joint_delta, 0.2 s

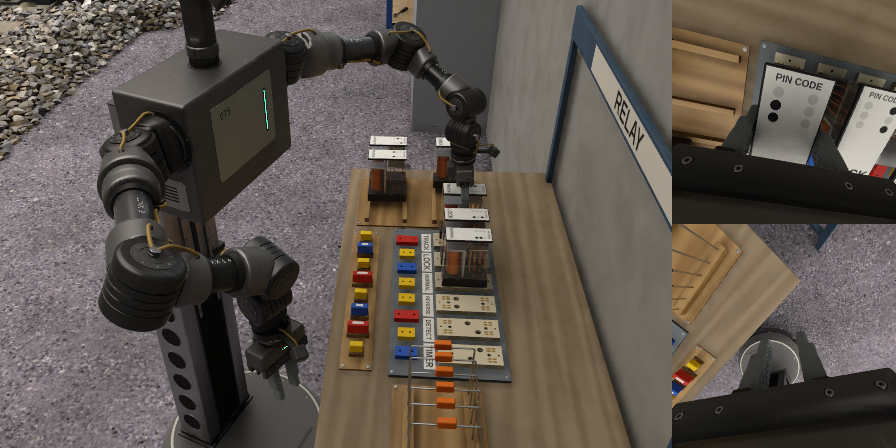R joints 100 50 -124 131 -65 -21 -3, 408 -336 267, 14 -3 -99, -20 -98 0, 30. L joints 70 66 -97 87 -60 -11 -48, 467 533 171, 9 4 -99, 38 -93 0, 56. Torso joints 905. Base. Camera 896 -1016 1255, -38 71 -60, 89 46 -3

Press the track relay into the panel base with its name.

R499502500500501499499500 L486491498481516501495489 B500500500
